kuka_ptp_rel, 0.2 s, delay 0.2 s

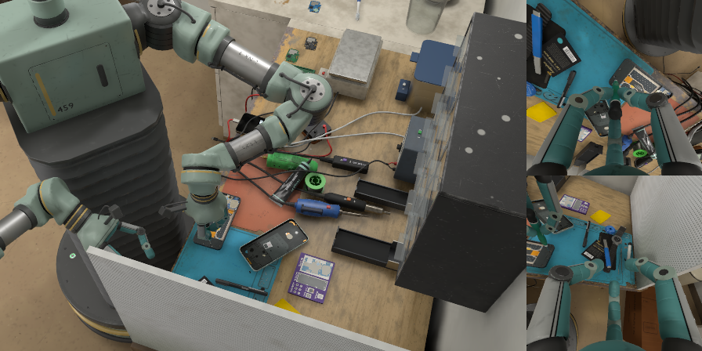R joints 78 31 -126 142 15 -94 -131, 411 -30 141, 71 50 -50, 49 -86 -15, 36, tips 0 -26 146, 23 13 147, -22 12 146. L joints 76 39 -94 125 106 -104 138, 378 146 99, 0 0 -100, -95 -31 0, 7, tips 0 14 146, 10 -5 147, -8 -3 146. Torso joints 376. Base. Camera 1015 -79 1259, -50 29 -82, 48 87 1

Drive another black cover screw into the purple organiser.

R: GRIP(35.7)
L: PTP_REL {A1 -1.55, A2 -0.13, A3 1.92, A4 0.21, A5 0.69, A6 -2.20, A7 -23.42}
L: GRIP(31.8)
L: SET_thumb({thumb_x 0.0, thumb_y -3.5, thumb_z -3.0})
L: SET_index({index_x -5.1, index_y 2.0, index_z -6.5})
L: SET_middle({middle_x 5.5, middle_y 2.0, middle_z -6.5})
